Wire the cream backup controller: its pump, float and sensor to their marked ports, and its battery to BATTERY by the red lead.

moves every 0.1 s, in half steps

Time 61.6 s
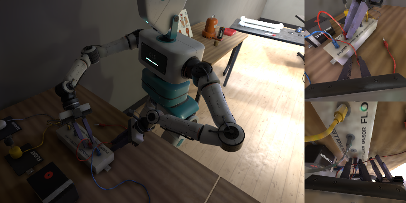C539 R444674379545571446578499563032e423621490 L466686388430570492488500599026e579625359

hold
hold
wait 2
R491470513 L502476504500500500512
R479438527 L504450512
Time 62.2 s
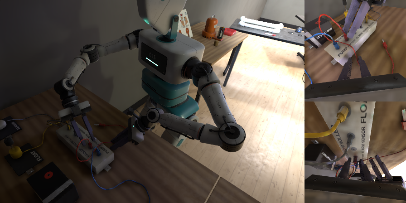C539 R443669381545571446578499563032e422620491 L466682388429570492488500599026e579624359

R472420534 L497438527500502500500
R472416534 L484440545500504500500
R472412532 L469452561501506498500
R470414530 L457468575501508498500e404504496
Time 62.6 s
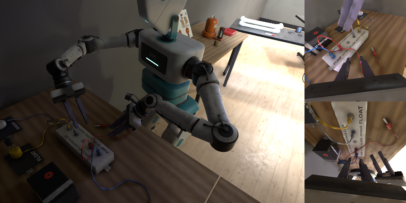C539 R436650388545571446578499563032e418611498 L462671400430571495492500600038e571623357

R453438541 L451484580500508500500e395510502
R435462555 L449496579500506500500e397520510
R424480560 L451508573500506500500e405524520
R424488560 L456518567500506500500e418524525
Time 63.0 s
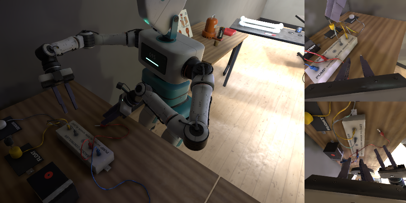C539 R422642400545571446578499563032e415607507 L451671417430571498497500600038e548626359

R427496559 L466530554500506500500
R429498556 L474538538500506500500
R435498550500500500500 L484540523
R448500542 L495534511
